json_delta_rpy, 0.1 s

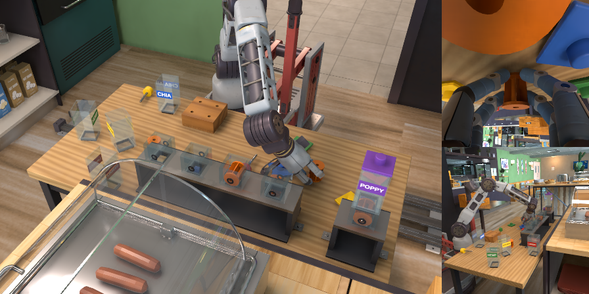R 676 451 26, -49 36 -80, -60 -80 0, 13, tips 18 -14 147, 18 14 147, -18 18 148, -18 -18 148. Base. Camera 1538 699 865, -65 -40 -65, -52 86 -1

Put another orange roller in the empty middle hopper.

{"arm": {"position": {"x": 1.5, "y": -2.5, "z": 10.6}, "grip": 0.11, "ring": {"ring_x": 0.0, "ring_y": 1.1, "ring_z": -0.9}}}
